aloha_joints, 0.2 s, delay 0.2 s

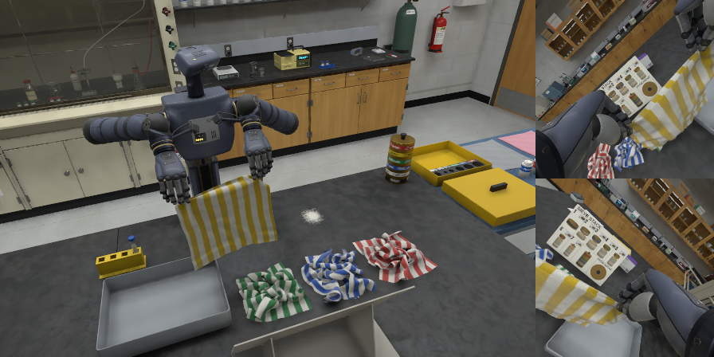R joints 115 35 -98 73 -101 64 -140, 713 -206 354, 19 1 -98, 98 3 19, 0, tips 16 41 124, 23 52 126, 4 51 125, -13 47 121, -28 49 109. L joints 93 11 -58 70 49 -85 37, 690 18 355, 18 -4 -98, -96 21 -19, 0, tips 14 -37 125, 18 -50 125, 3 -50 125, -13 -47 122, -28 -49 109. Torso joints 727. Base. Camera 1549 -281 899, -79 31 -52, 40 92 -5
[1.626, 0.195, -1.007, 1.220, 0.856, -1.481, 0.644, 0.00, 0.014, -0.037, 0.125, 0.018, -0.050, 0.125, 0.003, -0.050, 0.125, -0.013, -0.047, 0.122, -0.028, -0.049, 0.109, 2.013, 0.613, -1.715, 1.276, -1.769, 1.113, -2.436, 0.00, 0.016, 0.041, 0.124, 0.023, 0.052, 0.126, 0.004, 0.051, 0.125, -0.013, 0.047, 0.121, -0.028, 0.049, 0.109, 0.727, 0.000, 0.000, 0.000]

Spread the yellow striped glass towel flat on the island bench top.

[1.677, 0.057, -1.047, 1.012, 0.835, -1.405, 0.635, 0.00, 0.017, -0.061, 0.115, 0.019, -0.037, 0.120, 0.004, -0.045, 0.122, -0.013, -0.048, 0.122, -0.028, -0.050, 0.109, 1.988, 0.601, -1.721, 1.092, -1.690, 1.045, -2.627, 0.00, 0.017, 0.062, 0.115, 0.020, 0.039, 0.121, 0.004, 0.047, 0.123, -0.013, 0.047, 0.121, -0.028, 0.050, 0.109, 0.727, 0.000, 0.000, 0.000]
